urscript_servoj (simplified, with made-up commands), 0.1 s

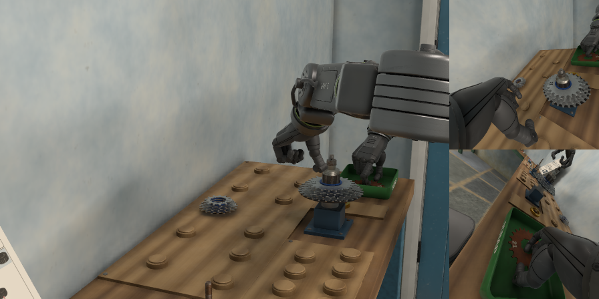R joints 98 85 -123 119 109 -41 -53, 378 -284 -4, 0 0 -100, 34 94 0, 14, tips 14 20 91, 14 56 92, 5 38 52, -8 36 47, -18 35 42. L joints 122 63 -120 130 88 -42 43, 429 131 157, -13 -23 -96, -86 51 0, 29, tips 13 -11 91, 13 -68 92, 5 -37 63, -8 -34 56, -18 -33 50. Torso joints 690. Base. Camera 155 1147 498, 37 -88 -28, -92 -39 -1
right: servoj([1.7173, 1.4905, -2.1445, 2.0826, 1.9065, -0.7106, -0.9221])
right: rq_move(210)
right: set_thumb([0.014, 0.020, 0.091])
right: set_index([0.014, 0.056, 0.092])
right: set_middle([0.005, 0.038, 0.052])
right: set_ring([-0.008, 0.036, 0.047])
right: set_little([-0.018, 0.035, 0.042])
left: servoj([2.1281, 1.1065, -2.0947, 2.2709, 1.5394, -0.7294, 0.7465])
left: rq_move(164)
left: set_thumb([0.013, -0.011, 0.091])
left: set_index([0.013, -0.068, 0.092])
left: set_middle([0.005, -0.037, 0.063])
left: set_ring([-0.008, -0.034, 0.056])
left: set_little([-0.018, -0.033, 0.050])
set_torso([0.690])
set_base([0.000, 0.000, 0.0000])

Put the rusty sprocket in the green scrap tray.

right: servoj([1.7156, 1.4889, -2.1454, 2.0805, 1.9074, -0.7089, -0.9238])
right: rq_move(206)
right: set_thumb([0.014, 0.019, 0.091])
right: set_index([0.015, 0.057, 0.092])
right: set_middle([0.005, 0.038, 0.053])
left: servoj([2.1163, 1.0857, -2.0903, 2.2411, 1.5501, -0.7210, 0.7331])
left: rq_move(169)
left: set_thumb([0.013, -0.012, 0.091])
left: set_index([0.013, -0.066, 0.091])
left: set_middle([0.004, -0.037, 0.062])
left: set_ring([-0.009, -0.034, 0.056])
left: set_little([-0.018, -0.032, 0.050])
set_base([0.000, 0.000, -0.0001])
